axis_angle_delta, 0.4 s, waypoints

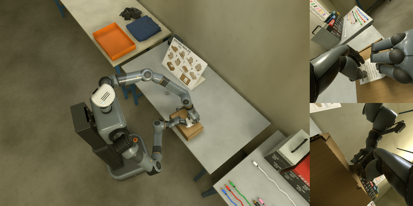R 561 -122 905, 73 -39 -56, 65 15 74, 0, tips 17 40 122, 24 52 125, 6 53 124, -14 59 121. L 625 -119 907, -1 1 -100, -39 92 1, 24, tips 17 -27 124, 25 -67 125, 6 -67 125, -14 -67 121. Base. Camera 162 -639 2438, 14 45 -88, 93 -36 -3

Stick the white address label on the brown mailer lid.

right position: 0.0 0.0 0.0; thumb: 0.2 1.5 -0.6; index: -0.1 -1.0 -0.4; middle: 0.0 -0.5 -0.3; ring: 0.0 0.0 0.0
left position: 0.1 0.1 -0.5; gripper: 2.4; thumb: 0.0 0.0 0.0; index: 0.0 0.0 0.0; middle: 0.0 -0.1 0.1; ring: 0.0 0.0 0.0
base: 0.0 0.0 0.0
